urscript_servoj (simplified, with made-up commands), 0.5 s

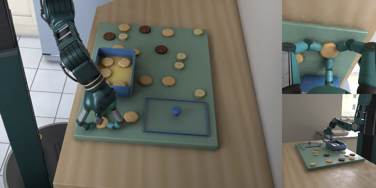R joints 91 2 100 28 -74 134, 123 -363 924, 0 0 -100, -69 72 0, 38, tips 0 -28 136, 24 14 136, -23 13 136. Torso joints 836. Base. Camera -48 -1098 1829, 26 65 -72, 94 -33 4
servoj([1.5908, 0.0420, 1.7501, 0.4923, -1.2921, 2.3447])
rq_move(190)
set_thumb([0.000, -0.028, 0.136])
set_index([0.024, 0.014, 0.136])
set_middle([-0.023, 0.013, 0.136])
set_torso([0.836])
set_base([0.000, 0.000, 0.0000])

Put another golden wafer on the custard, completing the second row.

servoj([1.6089, 0.0115, 1.8882, 0.5431, -1.3786, 2.3557])
rq_move(216)
set_thumb([0.000, -0.025, 0.135])
set_index([0.019, 0.011, 0.134])
set_middle([-0.019, 0.011, 0.134])
set_base([0.000, 0.000, -0.0001])
